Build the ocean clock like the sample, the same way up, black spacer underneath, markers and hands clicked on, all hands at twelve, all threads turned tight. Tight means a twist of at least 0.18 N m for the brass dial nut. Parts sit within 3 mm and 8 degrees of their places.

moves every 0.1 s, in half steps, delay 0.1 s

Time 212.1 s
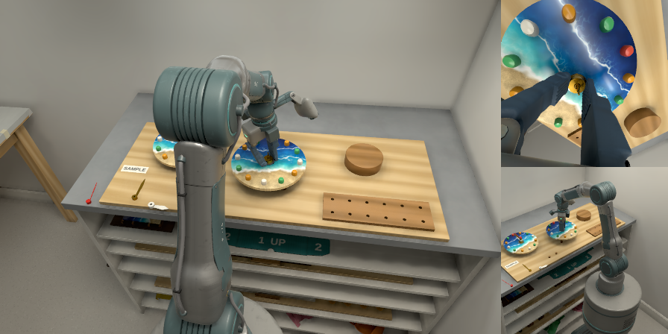C545 R507680438515599505594484531025e479572353

R502498498
R502498502500504498500
hold
hold
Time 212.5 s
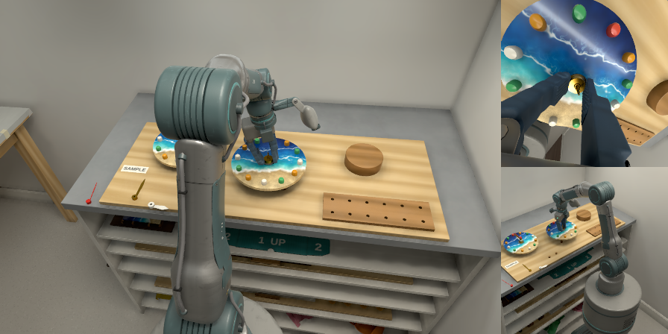C545 R507680437516599502598483512025e479572354

R502498502500500500511
hold
hold
hold
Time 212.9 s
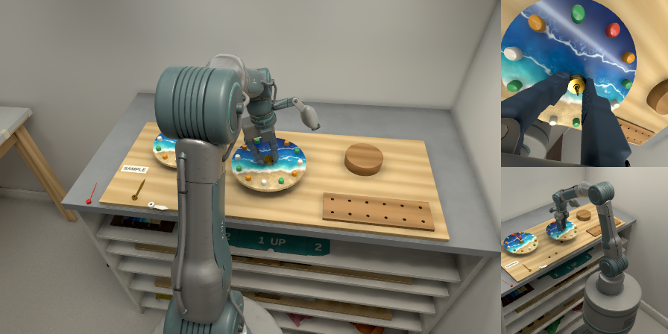C545 R508680438516599501598484511036e479572354

R500496498502496500500
R500494498502486500500
R502494500500470500500
R500496506498438500500
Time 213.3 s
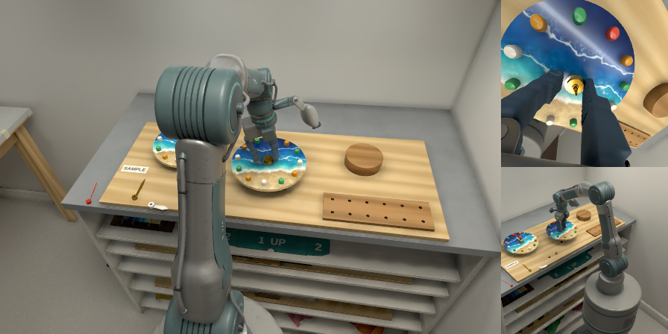C545 R508680438516599504596483522036e479572353

R494496511500410500500
R490496512499398502500
R489496508501396503500
R487500507502394501500
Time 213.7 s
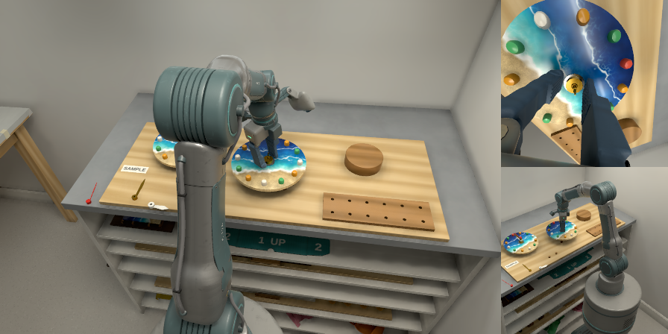C545 R506679441510599513558484580036e480571351

R484498503501394502500
R483498503501394502500
R485498499501394502500
R483498496500394502500
